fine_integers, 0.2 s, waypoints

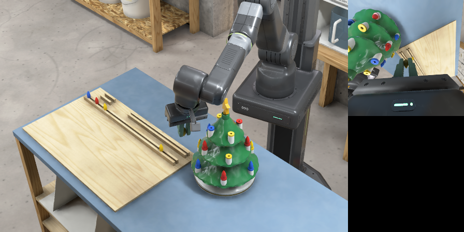R 648 -60 209, -19 -21 -96, 73 -68 0, 12. Base. Camera 1756 582 1298, -67 -41 -63, -49 87 -4
64823,-6041,20898,27499,11993,-3891,1152,0,0,0

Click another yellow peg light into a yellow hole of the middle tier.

66033,-1019,22221,27875,11159,-4086,0,2,-3,1
